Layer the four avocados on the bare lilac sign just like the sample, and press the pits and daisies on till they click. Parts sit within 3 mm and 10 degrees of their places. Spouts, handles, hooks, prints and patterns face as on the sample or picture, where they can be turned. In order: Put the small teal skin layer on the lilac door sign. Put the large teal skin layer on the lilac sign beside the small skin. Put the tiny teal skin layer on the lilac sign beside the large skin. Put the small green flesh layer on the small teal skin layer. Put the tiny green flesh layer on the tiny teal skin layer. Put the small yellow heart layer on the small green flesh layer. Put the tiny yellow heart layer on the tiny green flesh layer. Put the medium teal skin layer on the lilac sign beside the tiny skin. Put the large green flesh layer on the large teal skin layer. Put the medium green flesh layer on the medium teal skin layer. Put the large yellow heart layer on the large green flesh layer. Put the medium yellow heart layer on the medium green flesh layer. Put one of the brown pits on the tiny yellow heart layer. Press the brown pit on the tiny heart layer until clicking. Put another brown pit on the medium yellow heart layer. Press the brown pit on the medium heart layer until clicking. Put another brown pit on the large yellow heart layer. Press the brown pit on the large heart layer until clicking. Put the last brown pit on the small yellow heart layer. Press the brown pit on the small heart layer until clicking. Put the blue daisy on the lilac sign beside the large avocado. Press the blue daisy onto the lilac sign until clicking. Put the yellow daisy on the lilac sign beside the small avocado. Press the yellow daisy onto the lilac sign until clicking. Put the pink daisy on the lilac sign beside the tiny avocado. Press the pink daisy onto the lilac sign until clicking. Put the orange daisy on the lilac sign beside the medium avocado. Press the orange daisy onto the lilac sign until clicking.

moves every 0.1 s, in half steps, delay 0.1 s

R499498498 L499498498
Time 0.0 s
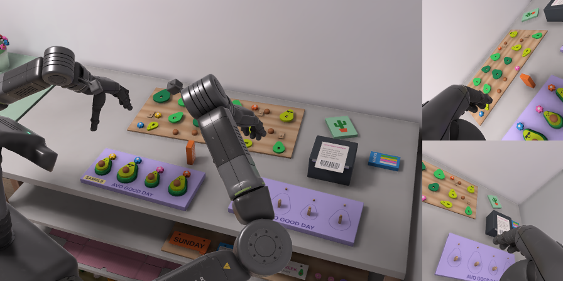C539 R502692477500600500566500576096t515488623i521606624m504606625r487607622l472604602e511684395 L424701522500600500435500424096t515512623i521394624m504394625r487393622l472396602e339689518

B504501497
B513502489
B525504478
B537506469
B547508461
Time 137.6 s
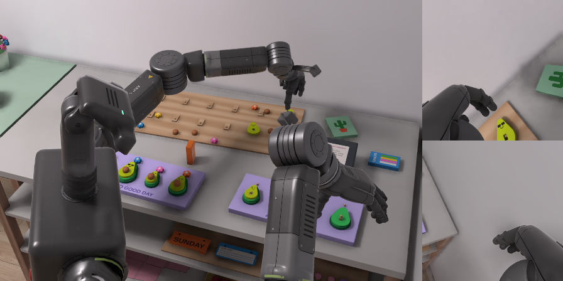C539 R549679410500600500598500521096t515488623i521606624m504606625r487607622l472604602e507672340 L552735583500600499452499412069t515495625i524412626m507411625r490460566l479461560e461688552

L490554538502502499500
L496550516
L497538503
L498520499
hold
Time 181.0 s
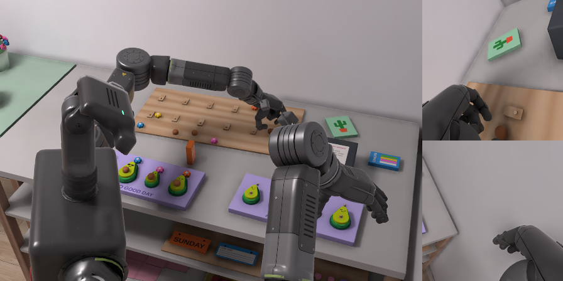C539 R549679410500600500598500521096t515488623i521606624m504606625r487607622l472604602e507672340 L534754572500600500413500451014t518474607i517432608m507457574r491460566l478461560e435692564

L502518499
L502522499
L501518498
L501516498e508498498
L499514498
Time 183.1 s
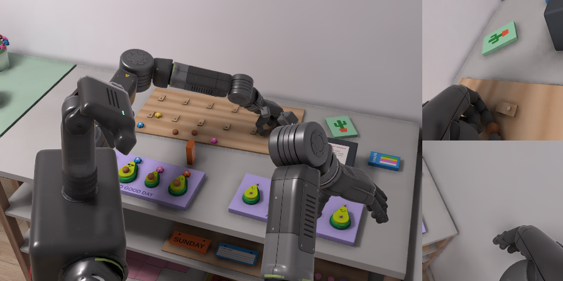C539 R549679410500600500598500521096t515488623i521606624m504606625r487607622l472604602e507672340 L535760572500600500413500451006t518469606i518439607m507456570r490460561l479460555e437693563

Lm500500497r500500497l500500498
L499488498
L499472498m500500497r499499498l500499498
L499446496
L500420492
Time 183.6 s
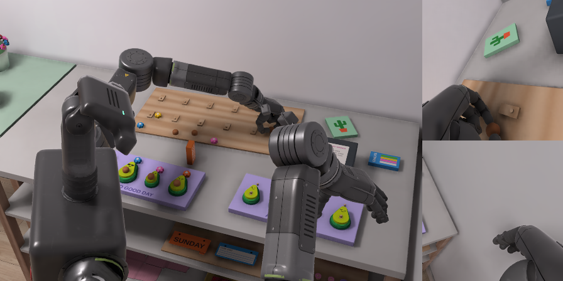C539 R549679410500600500598500521096t515488623i521606624m504606625r487607622l472604602e507672340 L535757572500600500413500451006t518468606i518439608m507456565r490460558l479460552e436693563

L506406476500502500500m500499498r500498499l500499499
L516410452500504500500
L527434426500508500500e532468489
L534462405500510500500
L535484397501510502500
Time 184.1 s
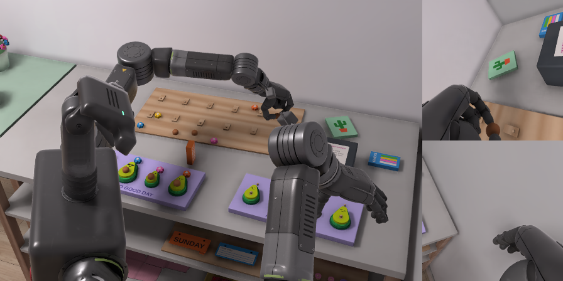C539 R549679410500600500598500520096t515488623i521606624m504606625r487607622l472604602e508672340 L539738562500600500411500454006t518468606i518439608m507455563r490458556l478459551e438687562

L538492392500510500500
L536498392500512500500
L536498392500512500500e558484471
L537498394500512500500e561482466
L537498394500510500500e564484461
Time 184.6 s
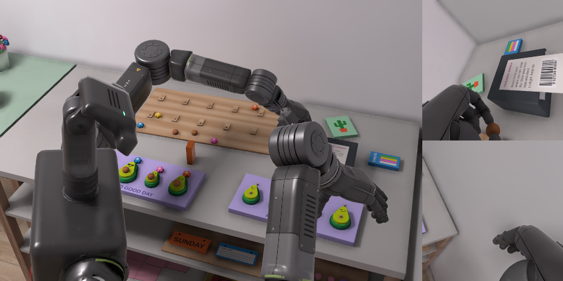C539 R549679410500600500598500521096t515488623i521606624m504606625r487607622l472604602e508672340 L548737535500600500407500463006t518468606i518439608m507455563r490458556l478459551e451683557

L536500392498510501500e565492459
L538496392499510498500e562490455
L536498392499512498500e566492448
L537496394500512500500e561490445
L537496394500510500500
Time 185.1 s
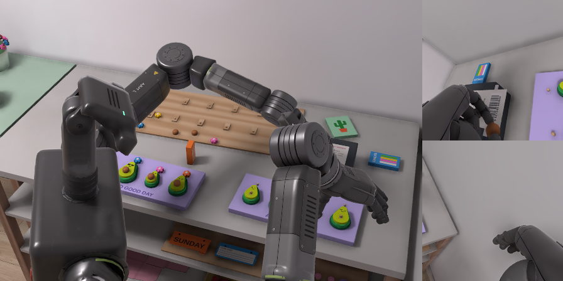C539 R549679410500600500598500521096t515488623i521606624m504606625r487607622l472604602e507672340 L558737508500600500404500472006t518468606i518439608m507455563r490458556l478459551e466680546

L537500394500510500500
L536498398499510498500
L533502403499510498500e554504433
L527508418499510498500e543502440
L521516434
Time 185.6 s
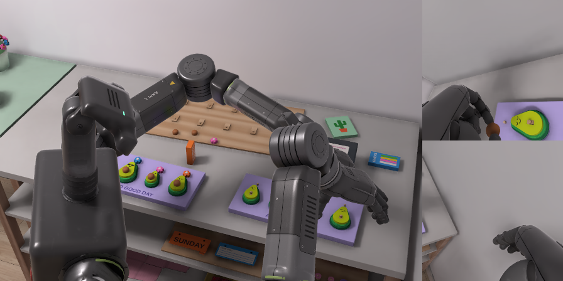C539 R549679410500600500598500521096t515488623i521606624m504606625r487607622l472604602e507672340 L567738482500600500402500480006t518468606i518439608m507455563r490458556l478459551e481680530

L515522456500504500500
L506524477
L500516494
L498506501
hold
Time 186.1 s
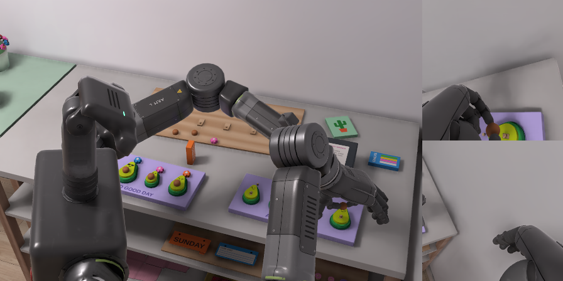C539 R549679410500600500598500521096t515488623i521606624m504606625r487607622l472604602e507672340 L570743474500600500401500483006t518468606i518439608m507455563r490458556l478459551e486682522

hold
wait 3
L497498505
hold
hold
hold
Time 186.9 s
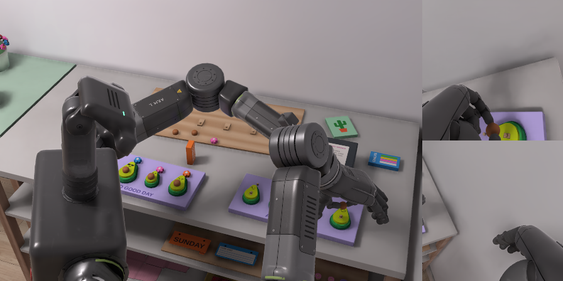C539 R549679410500600500598500521096t515488623i521606624m504606625r487607622l472604602e507672340 L570743474500600500401500483006t518468606i518439608m507455563r490458556l478459551e486682522

L498512501t499494497i502509495r500499499
L498524501
L498530501
L498524501
L496516501
L496512501
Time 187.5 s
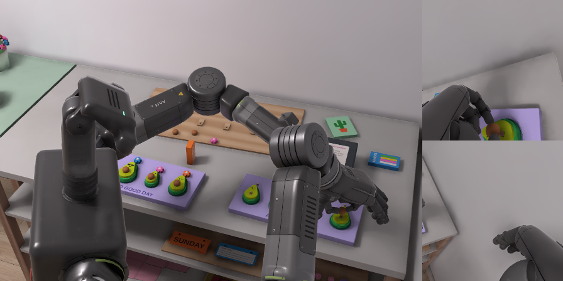C539 R549679410500600500598500520096t515488623i521606624m504606625r487607622l472604602e507672340 L570748474500600500401500483006t517468606i518439608m507455563r490457556l478459551e487685522

L498508501
L498508501
L498506501
L498504501
hold
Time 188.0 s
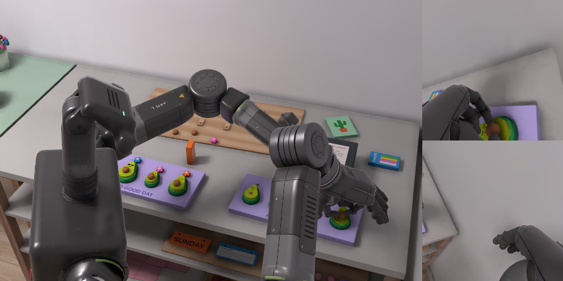C539 R549679410500600500598500521096t515488623i521606624m504606625r487607622l472604602e507672340 L570751474500600500401500483006t517468606i518439608m507455563r490457556l478459551e487687522

L498500501
hold
hold
Lt500497499i500505498
Lt499500500i500501500
Lt500501500i500499500
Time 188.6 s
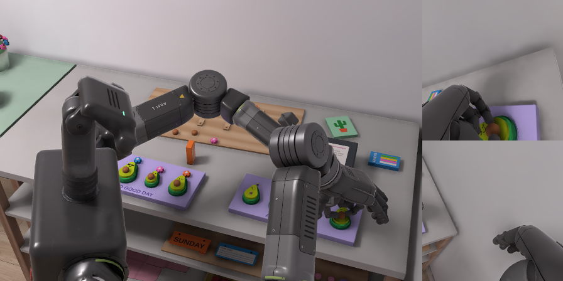C539 R549679410500600500598500521096t515488623i521606624m504606625r487607622l472604602e507672340 L570752474500600500401500483006t517468606i518439608m507455563r490457556l478459551e487687522

Lt500502500i500498500
Lt500503501i500497500
Lt500502500
Lm500500501r500500501l500500501
Lm500501505r500502504l500500503
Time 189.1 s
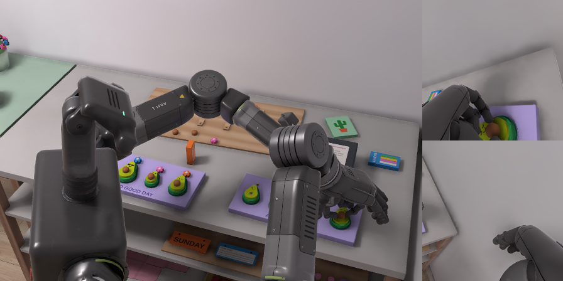C539 R549679410500600500598500521096t515488623i521606624m504606625r487607622l472604602e507672340 L570752474500600500401500483011t517471607i518436608m507455563r490457556l478459551e487687522

L496492501m500502507r500501504l500501503
L499484502t501500500m500501507r500502506l501502505
L499480502m499500506l500501503
L499480502r500500504l500500503
L499484502m500499503r500500502l500500502
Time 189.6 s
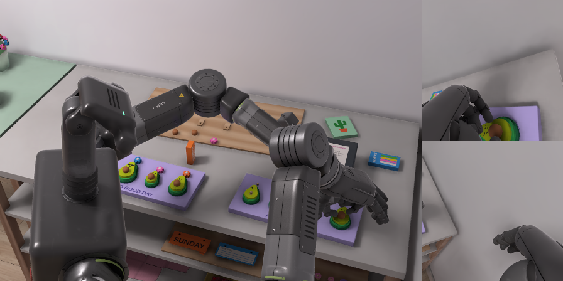C539 R549679410500600500598500521096t515488623i521606624m504606625r487607622l472604602e507672340 L570750474500600500401500483010t517472607i518435608m506457571r490460562l478460556e487686522

Lr500500502
Lm500500501r500500502l500500501
Lr500500502l501500501
Lt500495500i500505500l501501501
hold
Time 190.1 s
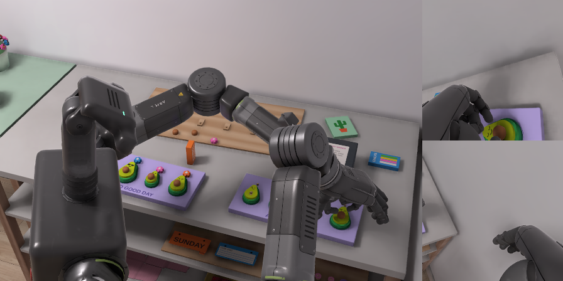C539 R549679410500600500598500521096t515488623i521606624m504606625r487607622l472604602e507672340 L570748475500600500401500483011t518472607i518435608m506456574r490459566l479460559e487685523

Li500505500
Lt500498500i501506500
Lt500498500i501506500
Li501506500
Lt500497499i501506499
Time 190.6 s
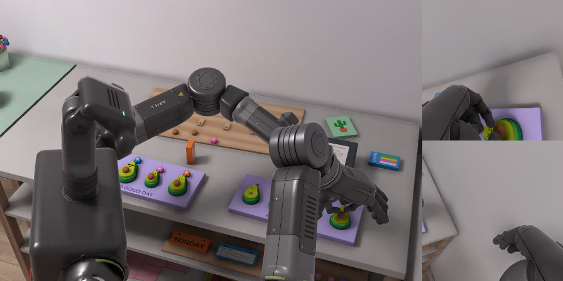C539 R549679410500600500598500521096t515488623i521606624m504606625r487607622l472604602e507672340 L570748475500600500401500483000t518466607i519444608m506457574r490460566l479461559e487685523

Li500504499
Lt500497500
Lt500497500
L498502501t500496500
L498508501t500496500
L498514501t500495500e499500498
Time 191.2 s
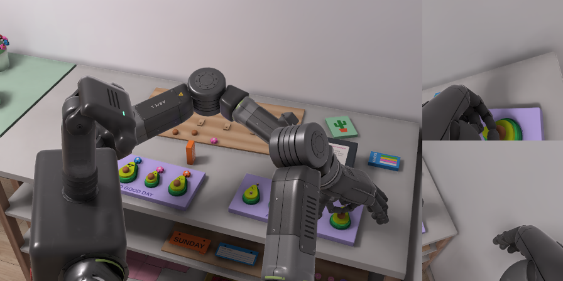C539 R549679410500600500598500521096t515488623i521606624m504606625r487607622l472604602e507672340 L570748475500600500401500483000t518461606i519448608m506457574r490460566l479461559e487686523

L498516501t500498499i500503499m500500499r500500499l500500499e501504498
L496520501t501492495i502509495m500500497r500500497l500499498e503510497
L497526503t503485490i504516490l500500497e504516499
L497526503t503482487i504518487m500500497r500500497l501500497e502512499
Lm500500497r500500497l501499498
